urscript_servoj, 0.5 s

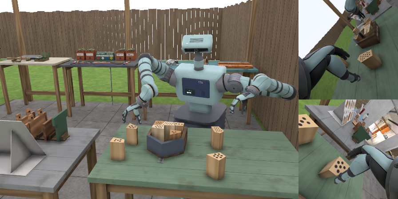R joints 130 34 -130 72 136 -96 153, 625 -186 951, -1 -1 -100, 26 -96 1, 77, tips 13 -5 105, 18 84 106, 3 84 105. L joints -12 81 45 132 118 -68 18, 402 321 1016, 21 -15 -97, -78 56 -26, 63, tips 12 -2 105, 18 -77 105, 3 -77 105. Torso joints 177. Base. Camera 1733 526 1491, -84 -46 -30, -47 88 -2
servoj([2.2707, 0.5890, -2.2747, 1.2522, 2.3734, -1.6799, 2.6664]) # right
rq_move(12) # right
set_thumb([0.013, -0.005, 0.105]) # right
set_index([0.018, 0.084, 0.106]) # right
set_middle([0.003, 0.084, 0.105]) # right
servoj([-0.2176, 1.4156, 0.7915, 2.3078, 2.0609, -1.1936, 0.3203]) # left
rq_move(56) # left
set_thumb([0.012, -0.002, 0.105]) # left
set_index([0.018, -0.077, 0.105]) # left
set_middle([0.003, -0.077, 0.105]) # left
set_torso([0.177])
set_base([0.000, 0.000, 0.0000])

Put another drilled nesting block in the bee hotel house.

servoj([2.2504, 0.5752, -2.2744, 1.2277, 2.3627, -1.6636, 2.6773]) # right
servoj([-0.2171, 1.4153, 0.7889, 2.3067, 2.0610, -1.1924, 0.3182]) # left
rq_move(55) # left
set_index([0.018, -0.078, 0.105]) # left
set_base([0.000, 0.000, 0.0007])
